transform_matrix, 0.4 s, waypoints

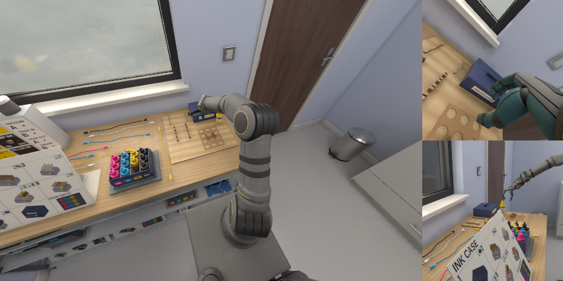R 624 -32 165, 12 -2 -99, 97 -23 12, 38, tips 13 14 104, 20 65 105, 5 64 105. Base. Camera 12 133 712, 59 -21 -78, -33 -94 0
matrix: 0.233 0.965 0.117 0.624 0.972 -0.232 -0.021 -0.032 0.007 0.119 -0.993 0.165; gripper: 0.038; thumb: 0.013 0.014 0.104; index: 0.020 0.065 0.105; middle: 0.005 0.064 0.105
base: 0.000 0.000 0.000

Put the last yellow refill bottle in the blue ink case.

matrix: 0.256 0.957 0.139 0.684 0.967 -0.254 -0.032 -0.156 0.004 0.142 -0.990 0.156; thumb: 0.013 0.013 0.104; index: 0.020 0.064 0.105
